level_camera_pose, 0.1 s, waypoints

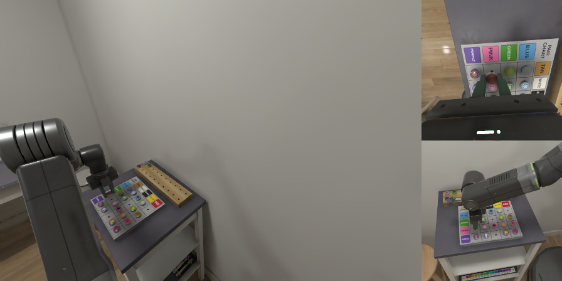R -486 617 593, -2 100 2, 66 0 75, 25. Camera 685, 0 49 87, 100 0 0
R379654398498600502566500575025

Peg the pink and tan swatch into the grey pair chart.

R379656398498600502566500575000
